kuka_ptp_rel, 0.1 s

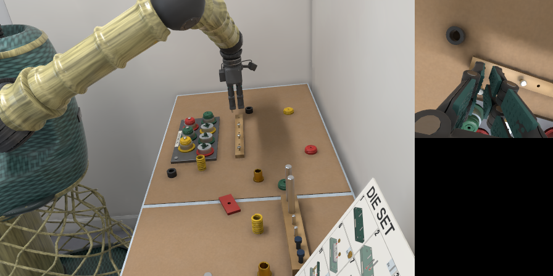R joints 118 12 55 97 -63 -61 81, 724 84 73, 0 0 -100, -21 -98 0, 11. Torso joints 532. Base. Camera 447 -1187 676, 10 87 -49, 97 -19 -13

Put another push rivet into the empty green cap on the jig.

PTP_REL {A1 1.02, A2 0.21, A3 0.34, A4 2.31, A5 -0.08, A6 0.37, A7 1.80}
GRIP(0.4)
